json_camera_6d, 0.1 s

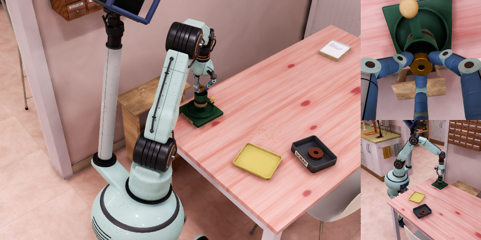R 90 -139 1897, 0 74 67, -100 -2 1, 24, tips 0 -20 146, 18 9 146, -17 10 146. Base. Camera 2056, 0 -74 -67
{"arm": {"position": [0.090, -0.139, 1.897], "rotation": [-0.022, 0.670, -0.742, -1.000, -0.017, 0.014], "gripper": 0.024, "thumb": [0.000, -0.020, 0.146], "index": [0.018, 0.009, 0.146], "middle": [-0.017, 0.010, 0.146]}, "base": [0.000, 0.000, 0.000]}

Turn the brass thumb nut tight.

{"arm": {"position": [0.090, -0.140, 1.897], "rotation": [-0.458, 0.594, -0.661, -0.889, -0.309, 0.338], "gripper": 0.009, "thumb": [0.000, -0.011, 0.142], "index": [0.005, 0.004, 0.140], "middle": [-0.006, 0.003, 0.140]}, "base": [0.000, 0.000, 0.000]}
